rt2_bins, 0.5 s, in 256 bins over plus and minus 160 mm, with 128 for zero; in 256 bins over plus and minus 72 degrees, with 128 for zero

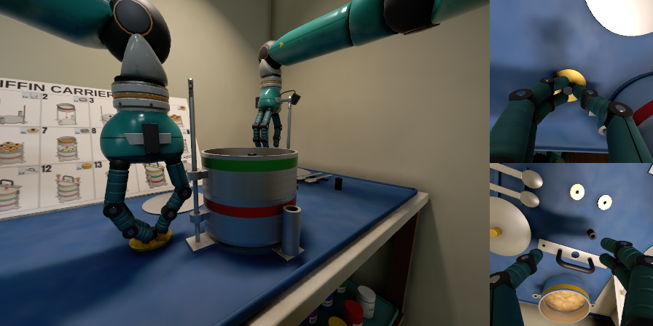R 646 -293 127, 0 0 -100, -58 82 0, 76, tips 0 -47 146, 12 46 147, -12 46 147. L 441 -2 31, 0 0 -100, 26 -97 0, 3, tips 0 10 145, 12 -11 147, -12 -11 146. Base. Head -22 9. Camera 186 -34 152, 92 -36 -16, -37 -93 0

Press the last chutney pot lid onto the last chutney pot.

0 128 128 128 128 128 128 47 128 118 128 128 138 128 128 139 128 134 144 168 128 128 128 255 128 128 128 128 128 128 128 128 128 128 128 128 128 128
